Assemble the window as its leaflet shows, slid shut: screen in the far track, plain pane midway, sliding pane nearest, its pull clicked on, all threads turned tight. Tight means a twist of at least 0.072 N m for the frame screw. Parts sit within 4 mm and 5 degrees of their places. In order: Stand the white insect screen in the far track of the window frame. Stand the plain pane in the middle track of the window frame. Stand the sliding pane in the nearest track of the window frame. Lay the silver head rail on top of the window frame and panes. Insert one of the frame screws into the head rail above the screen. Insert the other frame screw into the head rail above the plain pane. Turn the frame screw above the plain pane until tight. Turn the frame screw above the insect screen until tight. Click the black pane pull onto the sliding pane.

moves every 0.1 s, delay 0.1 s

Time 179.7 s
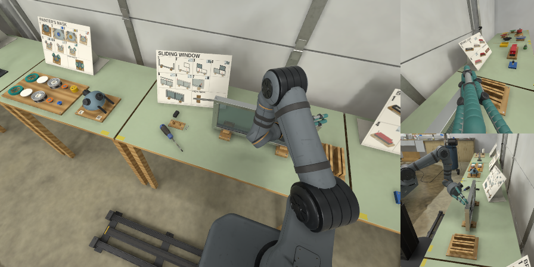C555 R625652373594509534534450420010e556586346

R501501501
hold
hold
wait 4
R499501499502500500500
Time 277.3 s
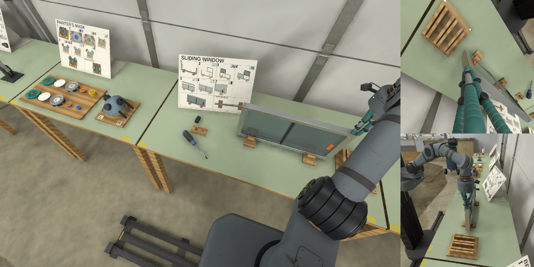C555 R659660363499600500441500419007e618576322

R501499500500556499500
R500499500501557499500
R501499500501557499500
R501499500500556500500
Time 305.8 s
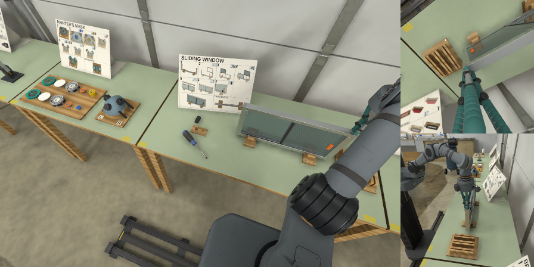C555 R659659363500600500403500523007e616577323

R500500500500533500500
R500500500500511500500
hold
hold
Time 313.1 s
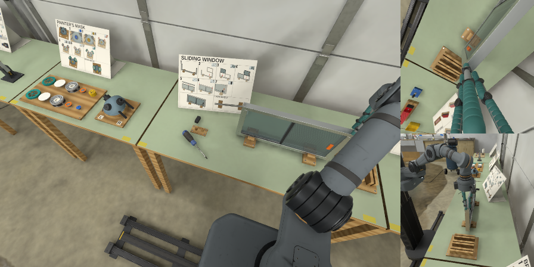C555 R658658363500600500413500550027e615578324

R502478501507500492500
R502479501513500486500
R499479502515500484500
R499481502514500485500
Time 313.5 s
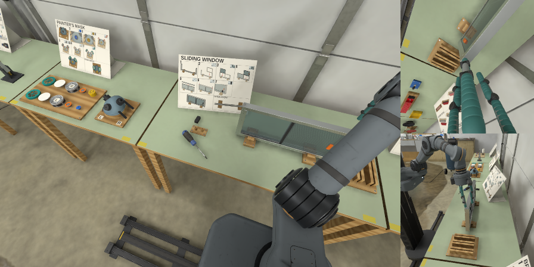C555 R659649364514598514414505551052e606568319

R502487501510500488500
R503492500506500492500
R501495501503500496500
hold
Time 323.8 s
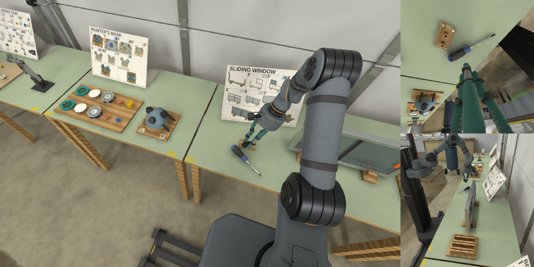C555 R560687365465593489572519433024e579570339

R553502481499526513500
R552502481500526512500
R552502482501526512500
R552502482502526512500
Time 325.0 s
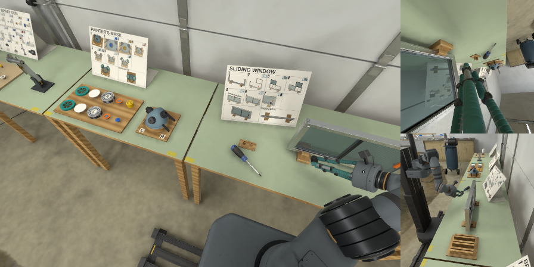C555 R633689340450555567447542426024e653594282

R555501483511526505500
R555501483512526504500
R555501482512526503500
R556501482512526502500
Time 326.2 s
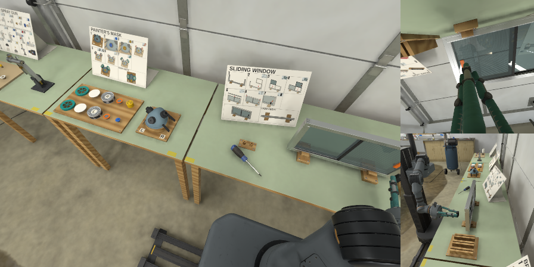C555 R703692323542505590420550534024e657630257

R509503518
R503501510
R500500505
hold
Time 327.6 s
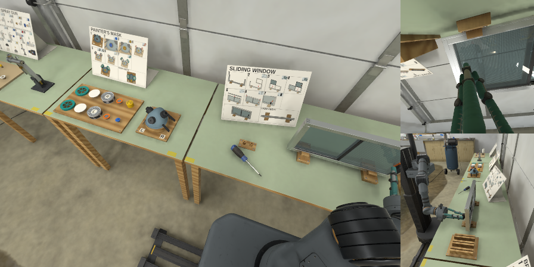C555 R708692333545505589421549537024e656633266

R502499505
R502500505
R502500505
R500500500
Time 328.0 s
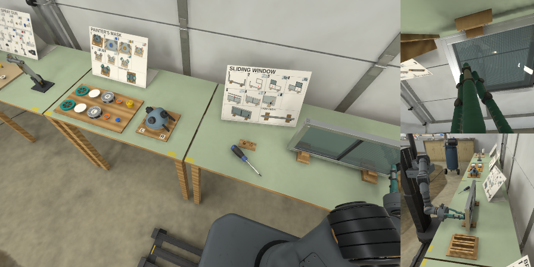C555 R709692335545505589421549537024e655633268

hold
hold
hold
hold
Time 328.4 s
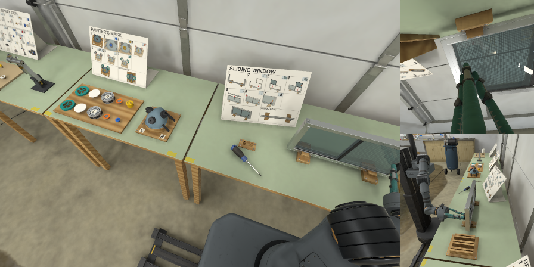C555 R709692335545505589421549537024e655633267

hold
R500501501
hold
R502502501
R503502501
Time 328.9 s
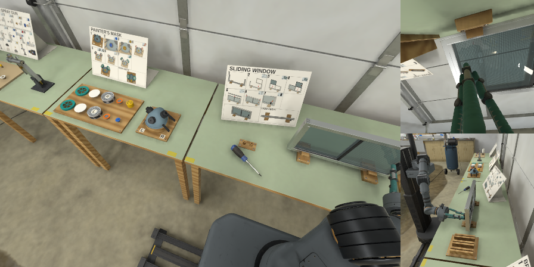C555 R709692335545505589421549537024e655633268

R504502501
R504502501
hold
R502502500
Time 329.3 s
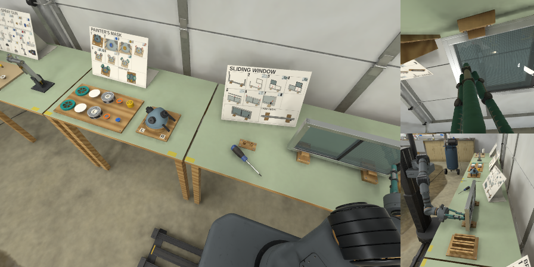C555 R711693335545505589421549537024e655634267

hold
hold
R502502500500498500500
R503502501501495499500
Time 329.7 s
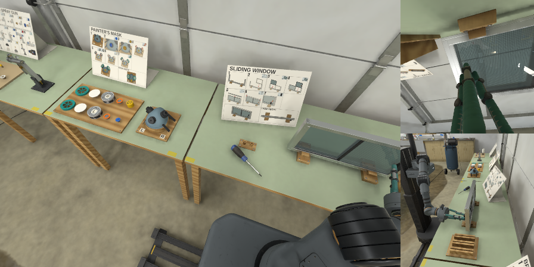C555 R711693335545505589421549537024e655636267

R504502502502493499500
R504502502502493499500
R503502502501496499500
R503501503
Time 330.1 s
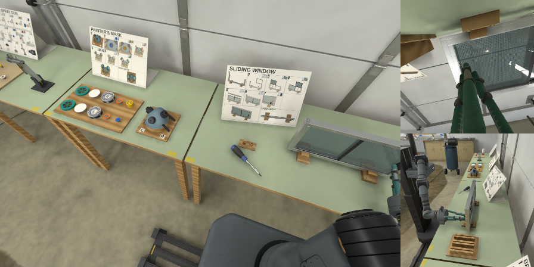C555 R712693336534501594418550530024e654643264

hold
hold
hold
R501501500
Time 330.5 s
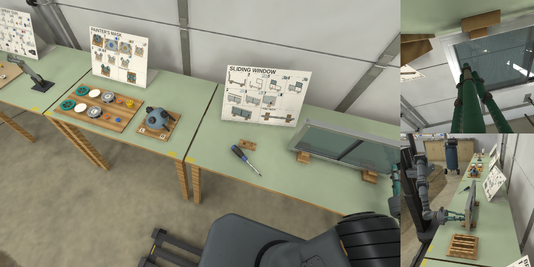C555 R712693336534500594418550529024e654644264

R499501498
hold
hold
hold
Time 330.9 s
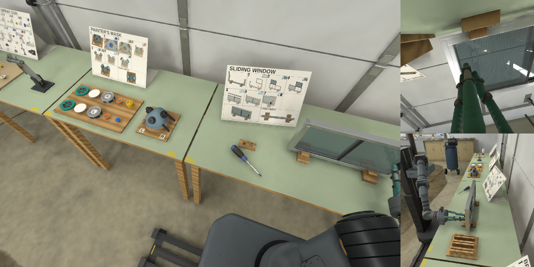C555 R711693336534501594418550529024e654643263

R499501499500500500511
R499501498500500500521
R498500494
R496499489500500500538
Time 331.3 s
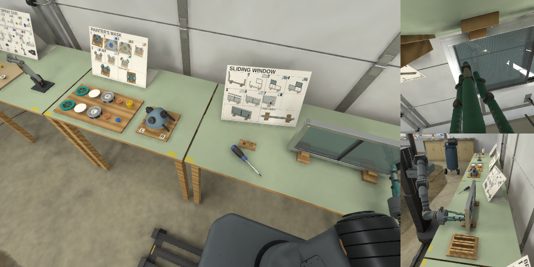C555 R711693335534501594418550529035e654643263

R494499483498500501500
R493497479495500502500
R492490476490500504500
R490482473486499505500
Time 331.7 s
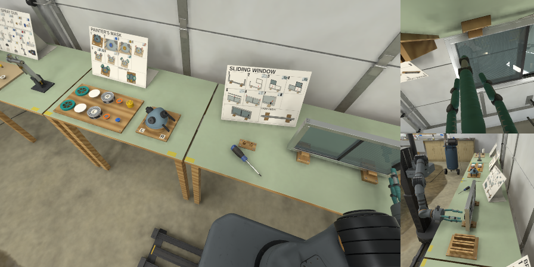C555 R708691326535510593417549526069e658630257

R489477472484499505500
R489476473484499506500
R490479477486498506500
R492483481489498505500
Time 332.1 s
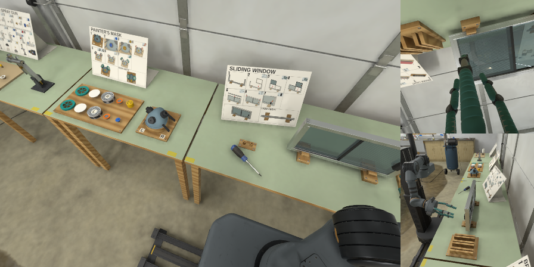C555 R703681314533534588413547515069e658601251

R495487486492499503500
R497491490494499502500
R498496496
hold
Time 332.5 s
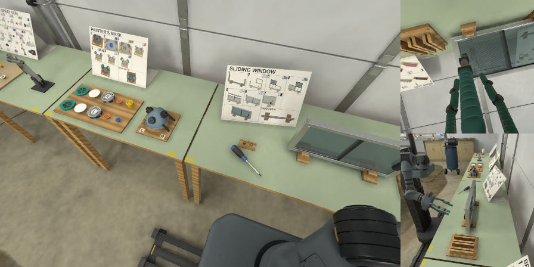C555 R702677309531543585411545510069e656592250

R500500500500500500500
hold
hold
R489503507501499500460
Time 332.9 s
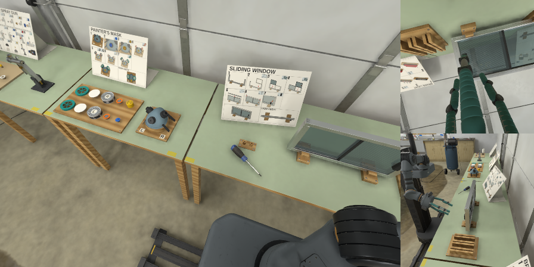C555 R701677309531543585411545510069e655591250

R477507515503498500460
R466510522504497500460
R459511525505496500460
R456512527505495500460
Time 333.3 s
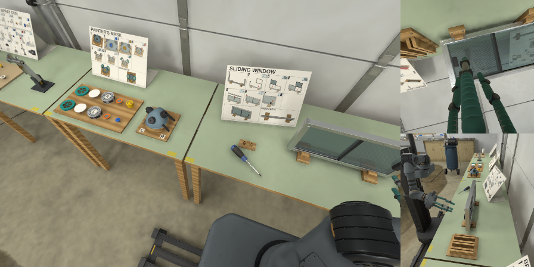C555 R690680316528539588411545509051e655593253

R456512526506495500462
R456512527506496500500
R456512527505496501500
R456512527505495501500
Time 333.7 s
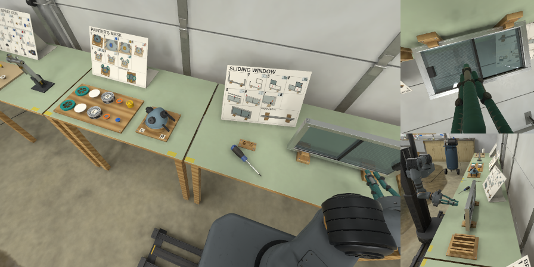C555 R670686328523532592411544507016e654602259

R456512526505495501500
R457512527505495501500
R458512529505496500500e496531526
R462512533505497500500
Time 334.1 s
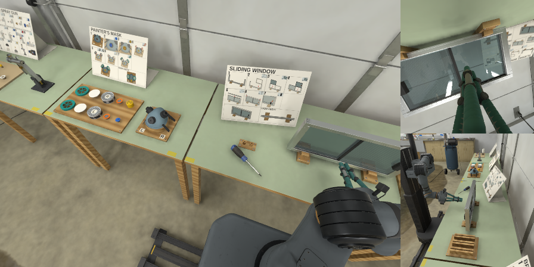C555 R651691340516525596410543504008e652613267

R468513537503497501500
R480511538
R491509535
R497506525
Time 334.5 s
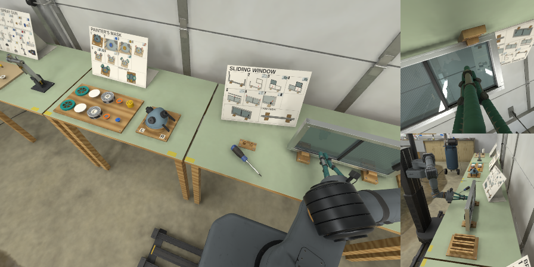C555 R640696356513521597409542503008e648623284

R499503515
R501501507
hold
R500501500
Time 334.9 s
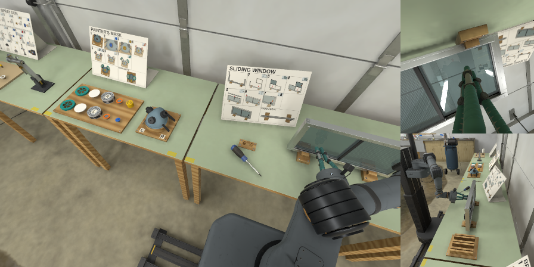C555 R639697362513521597409542503008e644624294

hold
R500500500
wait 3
R500500501
R501500503
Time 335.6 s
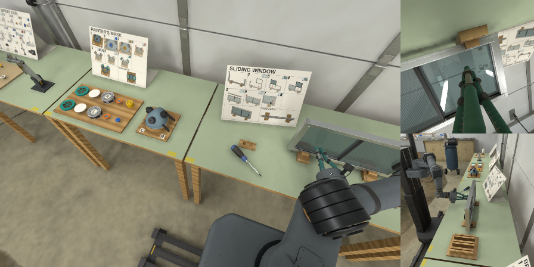C555 R639698362513521597409542503008e644624294

R501500504
R501500504
R501500504
R502500504
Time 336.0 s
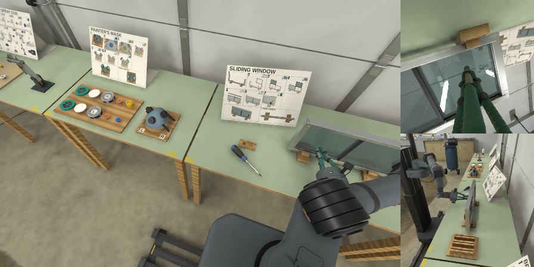C555 R640698364513521597409542503008e643624295

R502500504
R502500503
R502500504
R500501500
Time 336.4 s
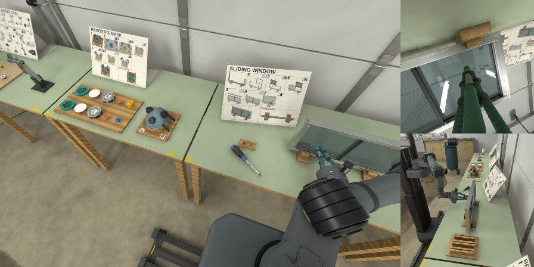C555 R640697365513521597409542503007e643624297

R499501500
hold
hold
hold
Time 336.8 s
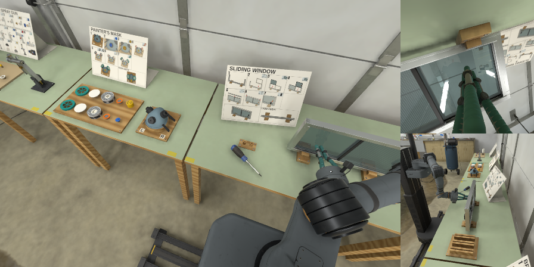C555 R640698365513521597409542503008e643624296

hold
R500500501
R500500502
R498500502
R497500503
R496500503
R496500503
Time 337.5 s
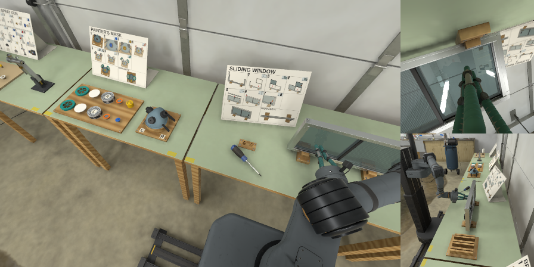C555 R640698365514521597409542504008e642624297

R497501503
R497501503
hold
hold
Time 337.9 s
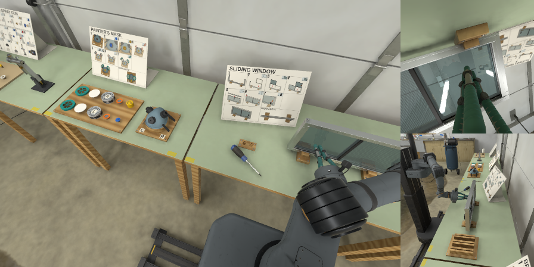C555 R639698366514521597409542504008e642624298

hold
R497500500
R496500497500499500540
R496499490500500500540
R496498482500500500540
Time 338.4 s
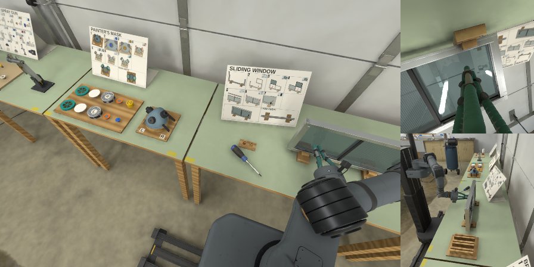C555 R638698365513521597409542503010e642624297

R498495471501500500540
R501493462501500500540
R504492458500500500537
R506492459
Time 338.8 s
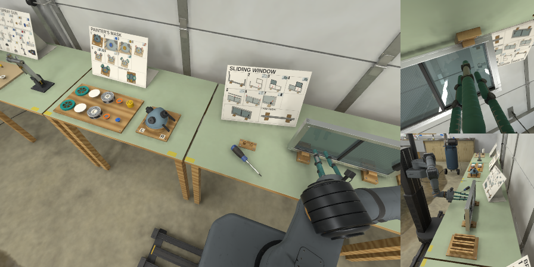C555 R637696353514521597410542504042e647625283

R506493464500499500500
R506494471
R504495479
R502497486
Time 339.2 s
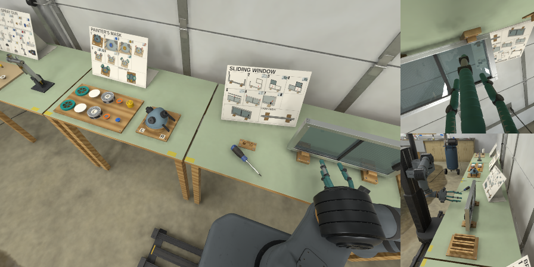C555 R639692338514521597410543504070e651622263

R501499493
hold
hold
hold
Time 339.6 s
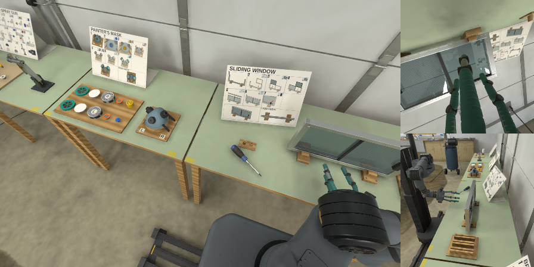C555 R640691334514521597410543504070e652621257

hold
hold
hold
hold
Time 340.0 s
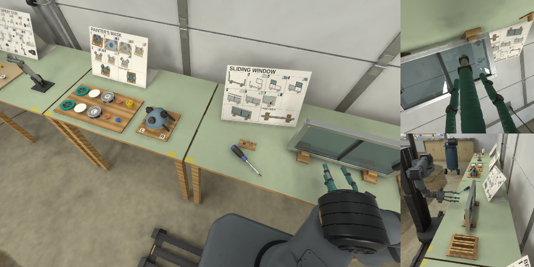C555 R640691334514521597410543503070e652621257

hold
hold
hold
hold
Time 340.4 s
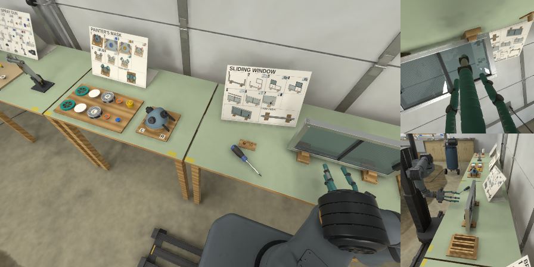C555 R640692334514521597410543503070e652621257

done
